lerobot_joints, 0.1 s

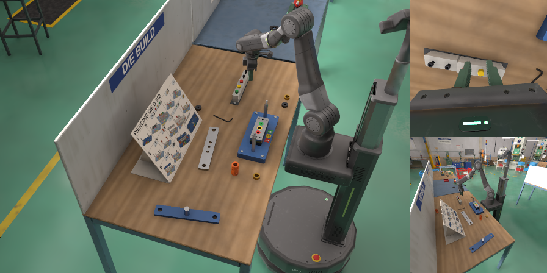R joints 29 34 88 1 58 -46, 450 -288 119, 1 1 -100, -29 96 0, 29. Torso joints 475. Base. Camera 82 1444 1493, 24 -65 -72, -95 -32 -2
{"j1.pos": 28.8, "j2.pos": 34.4, "j3.pos": 87.9, "j4.pos": 0.5, "j5.pos": 57.5, "j6.pos": -45.8, "grip.pos": 26, "t1.pos": 474.9, "forward.pos": 0.0, "left.pos": 0.0, "turn_left.pos": 0.0}

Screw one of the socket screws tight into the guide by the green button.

{"j1.pos": 30.7, "j2.pos": 37.2, "j3.pos": 84.2, "j4.pos": -0.1, "j5.pos": 58.1, "j6.pos": -56.3, "grip.pos": 26, "t1.pos": 474.9, "forward.pos": -0.1, "left.pos": 0.2, "turn_left.pos": 0.0}
